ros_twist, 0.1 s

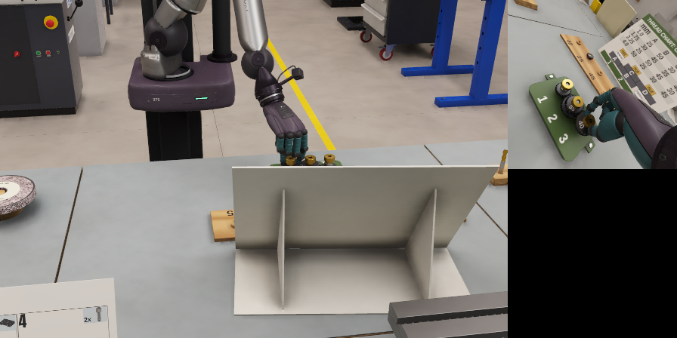R 405 293 61, 0 0 -100, 85 52 0, 4, tips 4 32 125, 27 58 126, 7 45 69, -10 42 62, -21 41 55. Base. Camera 1657 86 699, -88 8 -47, 9 100 0

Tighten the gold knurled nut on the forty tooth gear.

twist: {linear: {x: 0.000, y: 0.000, z: 0.000}, angular: {x: 0.00, y: 0.00, z: 0.00}}
gripper: {position: 0.000}
thumb: {thumb_x: 0.000, thumb_y: 0.000, thumb_z: 0.000}
index: {index_x: 0.000, index_y: 0.000, index_z: 0.000}
middle: {middle_x: 0.000, middle_y: 0.000, middle_z: 0.000}
ring: {ring_x: 0.000, ring_y: 0.000, ring_z: 0.000}
little: {little_x: 0.000, little_y: 0.000, little_z: 0.000}
cmd_vel: {linear: {x: 0.000, y: 0.000}, angular: {z: 0.00}}
